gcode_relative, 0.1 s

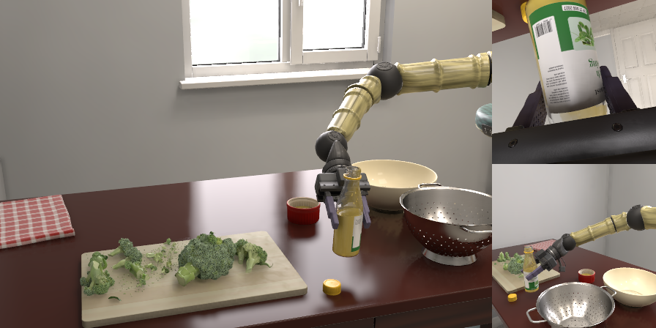R 691 252 128, 15 86 -49, -99 16 -4, 57. Camera 1197 1292 617, -25 -92 -30, -96 26 -1

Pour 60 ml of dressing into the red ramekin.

G91 G1 X-2.1 Y11.1 Z-7.5 A0.3 B0.5 C-0.2 S47.4
